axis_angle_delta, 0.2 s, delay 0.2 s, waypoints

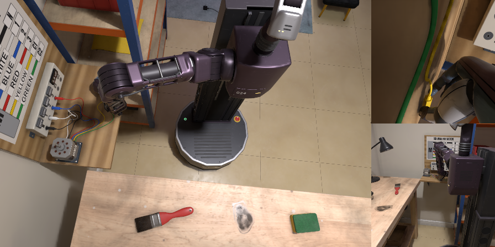R -18 -578 8, -87 10 -49, -12 -99 0, 10, tips 12 24 104, 12 56 105, 5 37 62, -8 34 55, -18 32 50. Base. Camera 522 -292 998, -32 6 -94, 2 100 6

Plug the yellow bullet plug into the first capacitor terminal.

position: 0.2 0.0 0.0; rotation: 0.92 -0.14 -0.37 0.5; gripper: 0.2; thumb: 0.1 0.5 0.0; index: 0.1 -0.9 0.0; middle: 0.0 -0.1 0.0; ring: 0.0 0.1 -0.2; little: 0.0 0.0 0.0
base: -0.1 -0.1 0.0
